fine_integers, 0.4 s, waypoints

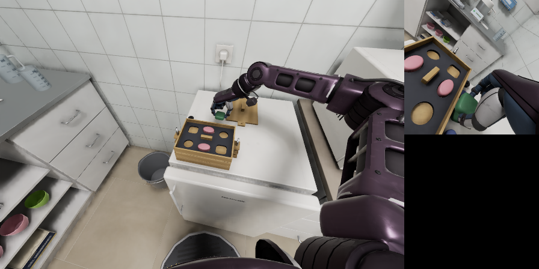R 535 -155 127, 1 2 -100, 44 90 3, 19, tips 13 17 104, 12 60 105, 6 37 55, -8 34 49, -18 34 44. Base. Camera 127 -16 513, 63 -11 -77, -17 -99 0
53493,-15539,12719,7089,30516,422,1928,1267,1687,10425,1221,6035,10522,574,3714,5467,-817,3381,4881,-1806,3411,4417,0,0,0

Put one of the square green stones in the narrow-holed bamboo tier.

52755,-6240,11848,6217,30724,747,482,1272,2987,10222,1385,4786,10253,575,3815,5253,-817,3458,4748,-1799,3475,4277,16,-3,0
